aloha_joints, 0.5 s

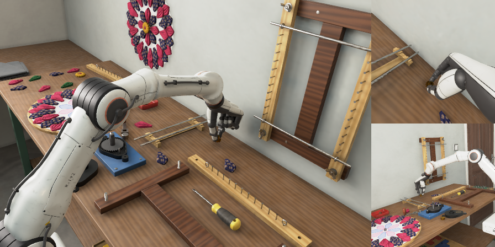R joints -11 36 70 -12 42 -8, 825 166 846, 0 1 -100, 99 16 0, 2, tips 21 50 176, 23 82 178, 9 64 89, -14 60 80, -31 60 72. Torso joints 335. Base. Camera 7 -564 1524, 57 65 -50, 77 -64 5
[-0.189, 0.637, 1.221, -0.209, 0.738, -0.148, 0.01, 0.021, 0.050, 0.176, 0.023, 0.082, 0.178, 0.009, 0.064, 0.089, -0.014, 0.060, 0.080, -0.031, 0.060, 0.072, 0.335, 0.000, 0.000, 0.000]

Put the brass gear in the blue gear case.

[-0.237, 0.513, 1.399, -0.285, 0.682, 0.013, 0.00, 0.022, 0.064, 0.172, 0.025, 0.068, 0.173, 0.009, 0.064, 0.090, -0.014, 0.060, 0.080, -0.031, 0.060, 0.072, 0.335, 0.000, 0.000, 0.000]
